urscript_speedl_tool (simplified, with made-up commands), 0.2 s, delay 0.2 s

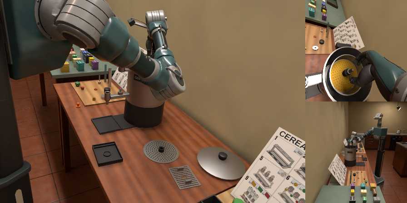R 23 316 1089, -1 100 2, 15 -2 99, 46, tips 15 17 124, 24 77 125, 7 77 125, -10 40 66, -21 39 60. Base. Camera 656, 5 45 89, 99 -12 0

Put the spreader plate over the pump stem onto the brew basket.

speedl(in_tool([-0.106, -0.208, -0.013, 0.00, 0.00, 0.00]), a=5)
rq_move(134)
set_thumb([0.000, 0.000, 0.000])
set_index([0.000, 0.000, 0.000])
set_middle([0.000, 0.000, 0.000])
set_ring([0.000, 0.000, 0.000])
set_little([0.000, 0.000, 0.000])
set_base([0.000, 0.000, 0.00])
